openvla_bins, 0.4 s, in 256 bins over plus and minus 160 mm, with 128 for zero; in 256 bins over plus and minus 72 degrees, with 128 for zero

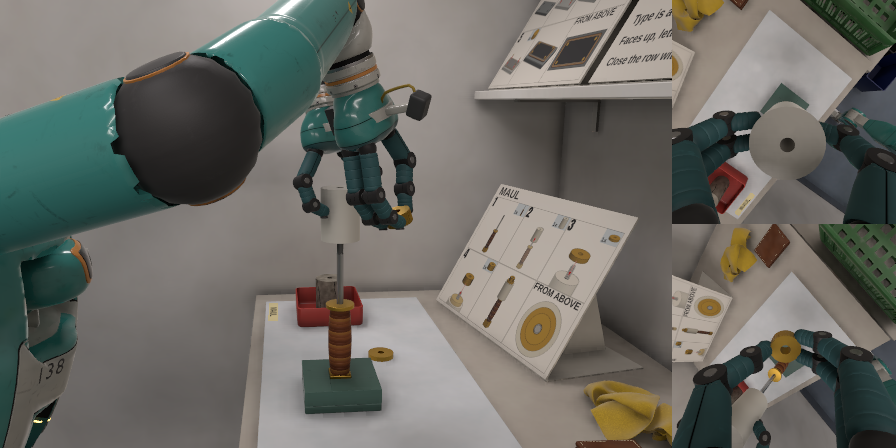R 70 -16 700, 33 88 34, -53 47 -70, 21, tips 0 -20 145, 12 18 146, -12 18 146. L 11 -18 861, 19 98 -2, -77 14 -63, 48, tips 0 37 134, 12 -28 129, -12 -29 129. Base. Camera 1247, 0 -98 -20

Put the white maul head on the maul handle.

128 128 128 128 128 128 12 128 128 128 128 128 128 128 128 128 128 134 129 128 128 128 68 128 128 128 128 128 128 128 128 128 128 128 128
